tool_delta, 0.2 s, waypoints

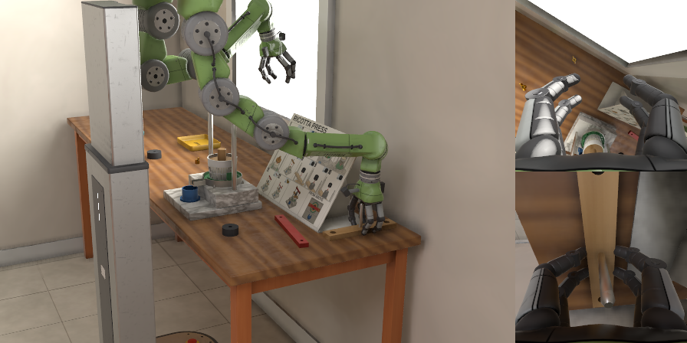R 318 764 1902, -4 100 7, -44 -8 90, 33, tips 18 -25 146, 18 25 146, -18 25 146, -18 -25 146. L 83 410 2434, 28 94 19, 80 -12 -59, 62, tips 18 39 147, 18 -38 147, -18 -39 146, -18 38 146. Base. Camera 1540, 0 30 95, 100 0 0

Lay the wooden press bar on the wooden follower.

R499490478500500500485t500527488i500461481m500462482r500537482 L500500500500500500501t500501500i500500500m500500500r500500500 B500500500
